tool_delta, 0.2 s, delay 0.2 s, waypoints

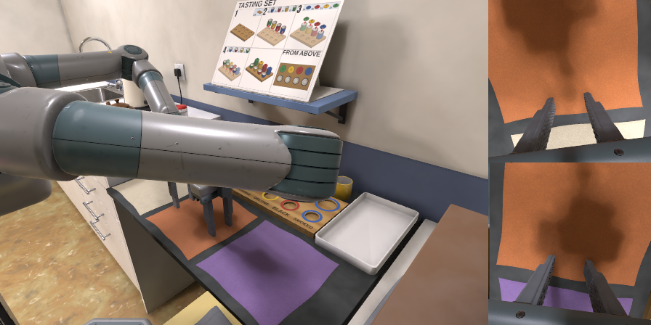R -92 528 645, 0 100 0, 73 0 69, 50. L -222 528 786, 0 100 0, -73 0 -68, 50. Base. Camera 1331, -2 45 89, 100 4 0

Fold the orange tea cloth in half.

R500500511500501500500 L500501512500500500500 B500500500
